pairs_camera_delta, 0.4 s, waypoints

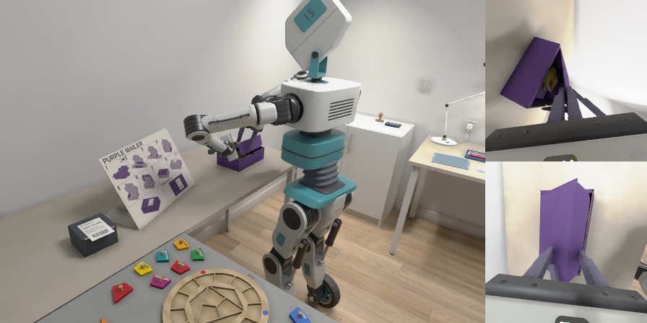R 6 -94 1725, -30 77 57, 72 57 -40, 66. L -40 -85 1705, 17 -11 98, -36 -93 -4, 7. Base. Camera 734, 4 -91 -40

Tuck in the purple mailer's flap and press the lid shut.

R: position x=-5 y=+13 z=+11 rotation rx=+0.4 ry=-0.1 rz=+0.3 grip=-1 | L: position x=+8 y=+15 z=+2 rotation rx=+5.8 ry=-1.8 rz=+6.2 grip=-6 | base forward=+0 left=+0 turn_left=+0.0
